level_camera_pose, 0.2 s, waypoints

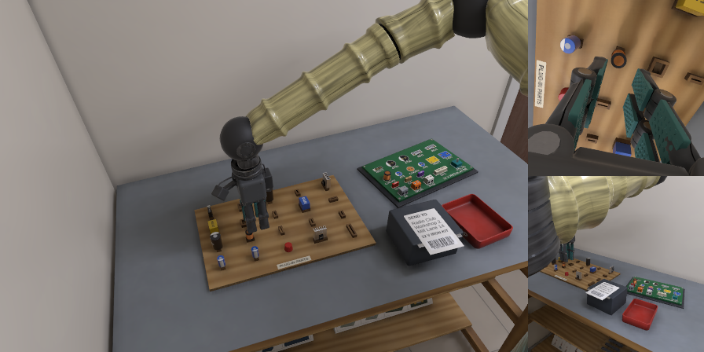R -84 689 646, 1 100 0, -27 0 96, 31. Base. Camera 766, -6 65 75, 100 9 0
R479672412501600500473500596031 B500500500

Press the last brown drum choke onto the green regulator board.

R475674410500600501474499597034
